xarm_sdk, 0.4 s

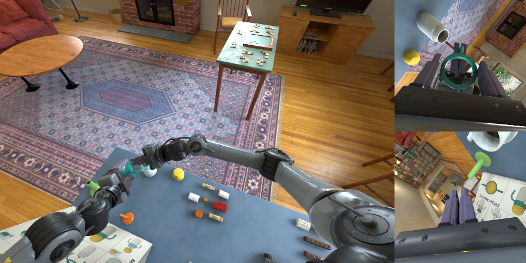R 620 -43 193, 57 71 -41, -69 15 -71, 7. L 567 -1 245, 61 -52 -59, 62 -14 77, 66. Head -40 54. Camera 216 -47 820, 45 -38 -81, -64 -77 0
right.set_servo_cartesian([620.2, -42.5, 192.6, -119.8, 35.0, -57.0])
right.set_gripper_position(61)
left.set_servo_cartesian([566.6, -1.0, 245.3, 127.6, 14.0, 60.2])
left.set_gripper_position(594)
head.move(-40.1, 53.7)

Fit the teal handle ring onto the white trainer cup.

right.set_servo_cartesian([620.0, -42.6, 192.5, -119.8, 35.1, -56.9])
right.set_gripper_position(377)
left.set_servo_cartesian([566.5, -1.0, 245.3, 127.6, 13.9, 60.2])
left.set_gripper_position(522)
